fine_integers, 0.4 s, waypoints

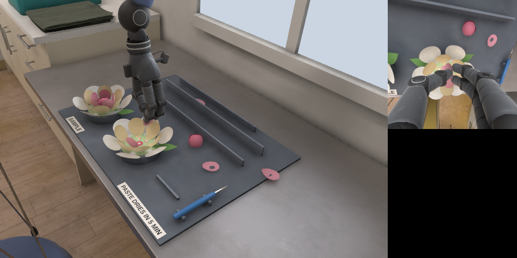R 438 -414 133, -6 -15 -99, -33 -93 16, 0, tips 0 -10 177, 15 8 178, -15 8 178. Base. Camera -133 -900 634, 69 41 -60, 53 -85 3
43787,-41380,13319,29427,-5011,-447,0,0,-1019,17652,1517,783,17815,-1517,789,17804,0,0,0

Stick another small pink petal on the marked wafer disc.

40140,-43341,10254,29126,-3995,-654,0,0,-812,17552,1517,604,17730,-1517,616,17721,-2,-3,-6
